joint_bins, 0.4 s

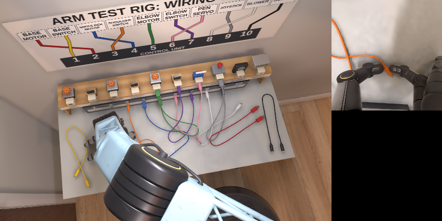R joints -50 72 -15 84 38 28 -82, 620 473 4, 0 6 -100, -4 100 6, 12, tips 0 -19 158, 30 123 158, 0 16 160, -30 123 159. Torso joints 765. Base. Camera 362 338 1157, 28 -8 -96, -27 -96 0

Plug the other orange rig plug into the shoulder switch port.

128 128 128 128 128 128 128 0 128 136 123 128 120 135 128 115 118 128 120 135 128 128 128 128
